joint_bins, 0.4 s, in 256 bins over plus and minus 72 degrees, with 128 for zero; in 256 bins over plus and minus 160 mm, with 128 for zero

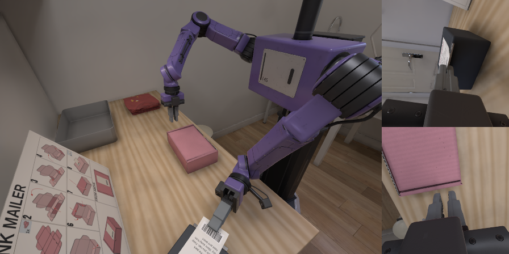R joints 124 34 42 100 -46 -63 -31, 534 -167 124, 9 11 -99, 99 7 10, 13. L joints 110 22 19 109 -129 -105 98, 584 318 82, 85 49 -17, -15 -8 -99, 0. Torso joints 741. Base. Camera 707 511 550, -29 -77 -57, -92 38 -5

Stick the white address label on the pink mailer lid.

127 128 129 127 127 127 129 34 135 131 131 140 134 119 129 0 128 128 128 128
